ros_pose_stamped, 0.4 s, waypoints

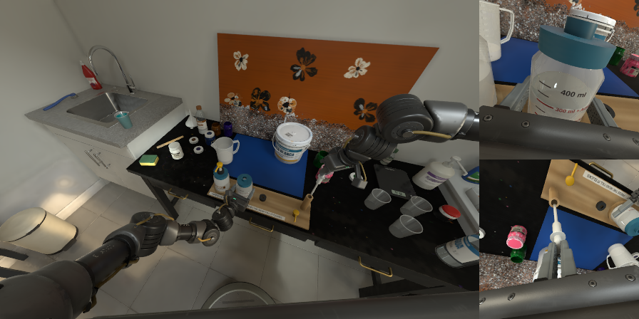R 491 -339 290, 32 7 -94, -21 98 0, 7. L 594 -57 59, 84 -53 -14, -53 -85 0, 79. Base. Head -3 46. Camera 130 -4 748, 69 -4 -72, -5 -100 0
right_pose: {position: {x: 0.4910, y: -0.3385, z: 0.2900}, orientation: {x: -0.102, y: 0.981, z: 0.019, w: 0.166}}
right_gripper: {position: 0.0069}
left_pose: {position: {x: 0.5940, y: -0.0572, z: 0.0586}, orientation: {x: 0.727, y: -0.208, z: 0.629, w: 0.182}}
left_gripper: {position: 0.0789}
base: {forward: 0.0000, left: 0.0000, turn_left: 0.000}
head: {pan: -0.052, tilt: 0.803}

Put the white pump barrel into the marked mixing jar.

right_pose: {position: {x: 0.5368, y: -0.2014, z: 0.3551}, orientation: {x: -0.230, y: 0.959, z: 0.040, w: 0.160}}
right_gripper: {position: 0.0067}
left_pose: {position: {x: 0.5938, y: -0.0571, z: 0.0585}, orientation: {x: 0.726, y: -0.208, z: 0.629, w: 0.182}}
left_gripper: {position: 0.0749}
